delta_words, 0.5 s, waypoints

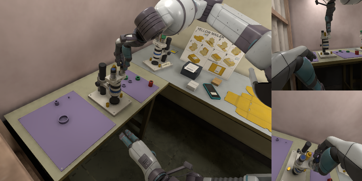R -10 385 621, 0 100 1, -52 -1 85, 19, tips 21 37 153, 34 77 155, 9 77 154. L 87 605 341, -5 73 68, 78 46 -43, 119, tips 21 14 152, 30 -130 154, 6 -130 154. Base. Camera 636, 8 65 75, 99 -13 0

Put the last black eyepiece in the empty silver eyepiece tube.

R up 17 tipaway 0 open 17t500491500i500510500m500509500 L right 0t500500500i500500500m500500500 B500500500
